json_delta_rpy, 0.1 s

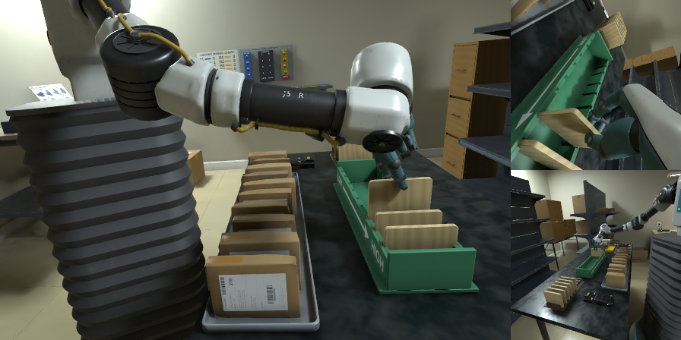R 449 -519 880, 37 -16 -91, 45 89 2, 3, tips 15 38 124, 24 56 125, 7 56 125, -10 42 56, -22 42 51. Base. Camera 39 -931 1093, 32 90 -31, 93 -36 -9

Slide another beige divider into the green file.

{"arm": {"position": {"x": 0.0, "y": -0.1, "z": -7.8}, "grip": 0.00}}
